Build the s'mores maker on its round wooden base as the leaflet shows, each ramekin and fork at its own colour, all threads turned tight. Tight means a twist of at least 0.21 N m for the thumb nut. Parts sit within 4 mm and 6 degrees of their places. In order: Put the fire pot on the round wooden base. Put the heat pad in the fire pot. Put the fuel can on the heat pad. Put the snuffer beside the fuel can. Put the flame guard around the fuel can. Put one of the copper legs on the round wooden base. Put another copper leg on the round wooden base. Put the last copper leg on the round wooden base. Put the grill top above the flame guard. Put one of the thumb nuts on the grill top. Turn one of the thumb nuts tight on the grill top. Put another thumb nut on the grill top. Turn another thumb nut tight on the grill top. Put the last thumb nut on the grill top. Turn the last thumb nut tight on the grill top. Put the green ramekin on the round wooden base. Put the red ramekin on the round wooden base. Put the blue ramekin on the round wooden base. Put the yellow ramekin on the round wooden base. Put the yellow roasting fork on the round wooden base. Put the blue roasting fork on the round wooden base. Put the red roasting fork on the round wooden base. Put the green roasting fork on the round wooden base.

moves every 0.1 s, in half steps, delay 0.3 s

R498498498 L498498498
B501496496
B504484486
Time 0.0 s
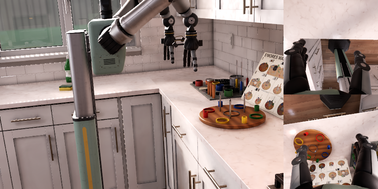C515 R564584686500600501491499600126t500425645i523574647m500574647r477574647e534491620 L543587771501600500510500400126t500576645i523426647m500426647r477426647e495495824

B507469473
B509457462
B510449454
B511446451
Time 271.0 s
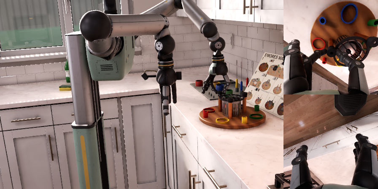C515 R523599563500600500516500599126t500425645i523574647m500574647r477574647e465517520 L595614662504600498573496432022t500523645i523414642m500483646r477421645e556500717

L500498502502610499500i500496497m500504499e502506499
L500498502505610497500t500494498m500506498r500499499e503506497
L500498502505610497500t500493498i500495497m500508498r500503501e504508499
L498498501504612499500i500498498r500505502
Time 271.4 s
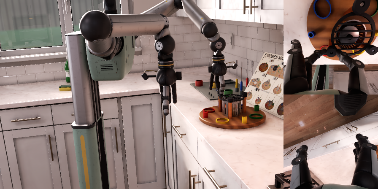C515 R523599563500600500516500599126t500425645i523574647m500574647r477574647e465517520 L595614662504600498498498400022t500522645i523414642m500482646r477415642e556500717

L498498501502610499500i500499499r500505503
L498498501503614497500i500501500m500507498
L498498501502592499500t500495499i500504502m500506498r500501501
L498498501502550499500t500496499r500498499
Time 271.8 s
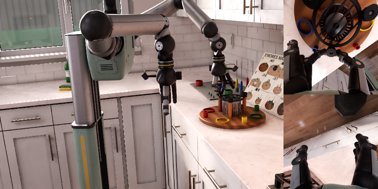C515 R523599563500600500516500599126t500425645i523574647m500574647r477574647e465517520 L596614661504600498424502435022t500522645i523410639m500482646r477418643e556500717

Lt500497499i500503502m500505498r500496498
Li500501500r500494497
Lt500498500i500498498m500504499r500493496
L497498503500496500500t500499500i500498499m500502500r500498499
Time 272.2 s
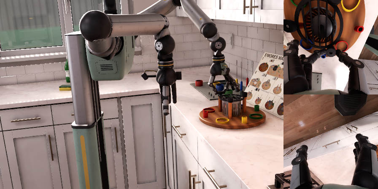C515 R523599563500600500516500599126t500425645i523574647m500574647r477574647e465517520 L596614661505600498402504483022t500521645i523414641m500482647r477419644e554496713

L497498503500492500500i500499500m500501500r500503502
L498500501498468501500t500500499i500501501m500499500
L498500501496426501500t500501500r500504502e525542531
L499498504496396501500m500499500e534560546
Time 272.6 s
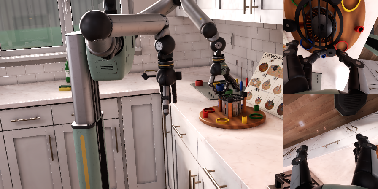C515 R523599563500600500516500599126t500425645i523574647m500574647r477574647e465517520 L595614661505600499402504481023t500522645i523412640m500481647r477413641e554496713

L499498506497382503500t500502500
L497498505497384503500t500504500m500498499
L498498501498382501500
L496498501498384501500t500502500i500498499m500497500r500497498
